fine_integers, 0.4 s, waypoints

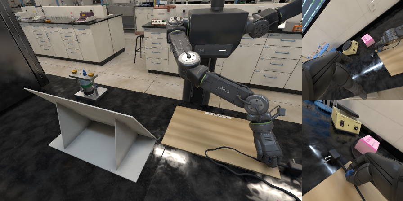R 657 116 927, -1 23 -97, 100 5 0, 10, tips 12 27 105, 21 50 106, 5 49 105, -8 34 51, -17 33 46. L 443 292 1238, 0 0 -100, -100 0 0, 81, tips 13 10 103, 18 -89 104, 3 -90 105, -11 -90 102, -24 -88 86. Base. Camera 993 -233 1424, -79 -11 -60, -11 99 -5
65734,11594,92710,-20380,-21524,-2385,1017,1186,2660,10498,2103,4963,10636,547,4912,10492,-831,3371,5118,-1716,3270,4632,44335,29232,123822,22209,-22184,4,8060,1262,1033,10331,1775,-8903,10426,337,-8952,10525,-1056,-9012,10209,-2367,-8787,8574,0,0,0

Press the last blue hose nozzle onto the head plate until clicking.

65608,11296,93691,-20429,-21485,-2377,0,1489,4365,9878,1787,3865,10230,483,4377,10246,-827,3416,4861,-1755,3382,4331,44337,29237,123821,22219,-22195,-3,8060,1261,1033,10331,1775,-8903,10426,337,-8952,10525,-1056,-9012,10209,-2367,-8787,8574,-3,-1,-3
